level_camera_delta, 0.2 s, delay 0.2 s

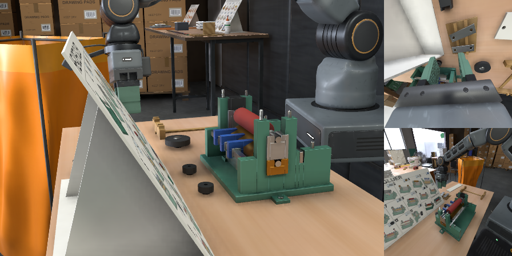R -126 179 855, 6 98 -19, -26 20 95, 42. Base. Camera 297, -1 25 97, 100 3 0

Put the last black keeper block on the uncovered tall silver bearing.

R422551483492499498500
